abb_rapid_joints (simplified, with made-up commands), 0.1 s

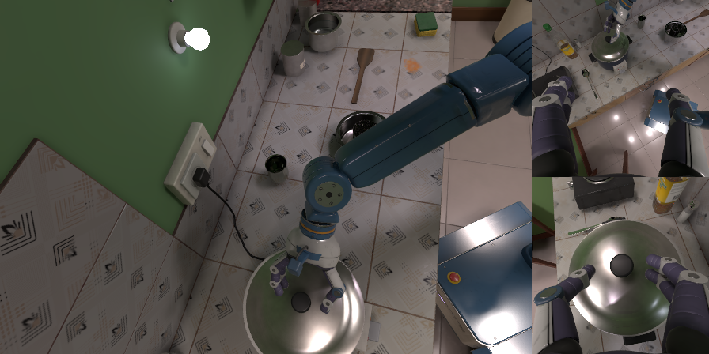R joints 123 2 51 37 -48 27, 796 -142 243, 45 45 -78, 67 -74 -4, 71, tips 0 -44 145, 12 44 146, -12 43 146. L joints 171 15 80 25 -73 9, 566 193 519, 31 -60 -73, -93 -35 -11, 126, tips 0 75 145, 12 -74 147, -12 -74 147. Torso joints 720. Camera 788 -39 871, -3 -51 -86, -91 37 -18
T_ROB_R: MoveAbsJ [122.6,2.4,51.3,37.0,-47.9,26.6], v10, fine, tool0;
T_ROB_R: g_MoveTo 70.7;
T_ROB_R: Set_thumb [0.0,-44.4,144.9];
T_ROB_R: Set_index [11.5,43.5,146.5];
T_ROB_R: Set_middle [-11.5,43.3,146.4];
T_ROB_L: MoveAbsJ [171.2,15.5,79.8,24.9,-73.3,9.2], v10, fine, tool0;
T_ROB_L: g_MoveTo 126.1;
T_ROB_L: Set_thumb [0.0,75.1,145.4];
T_ROB_L: Set_index [11.5,-74.1,146.5];
T_ROB_L: Set_middle [-11.5,-74.1,146.5];
Set_torso [720.5];

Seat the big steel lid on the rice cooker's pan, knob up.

T_ROB_R: MoveAbsJ [126.7,3.5,54.3,35.5,-49.3,27.2], v200, fine, tool0;
T_ROB_R: g_MoveTo 72.0;
T_ROB_R: Set_thumb [0.0,-45.2,145.9];
T_ROB_R: Set_index [11.5,44.1,146.4];
T_ROB_R: Set_middle [-11.5,44.7,146.3];
T_ROB_L: MoveAbsJ [171.3,15.5,79.9,24.9,-73.3,9.3], v10, fine, tool0;
